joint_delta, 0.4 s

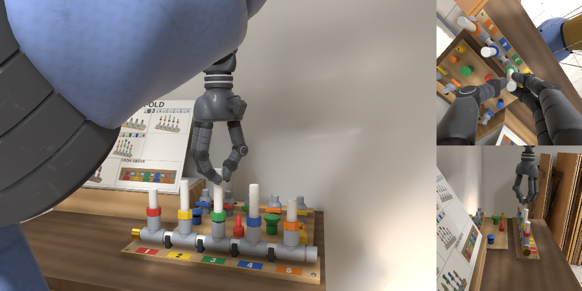R joints 133 32 -117 129 -66 26 33, 574 -108 1011, 0 0 -100, -87 49 0, 4, tips 0 -15 176, 15 13 178, -15 10 178. Torso joints 568. Camera -35 -471 1168, 85 51 -14, 51 -86 -1

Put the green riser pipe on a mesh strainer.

R487506519502481496944496t500518492i500485494m500487494 T498
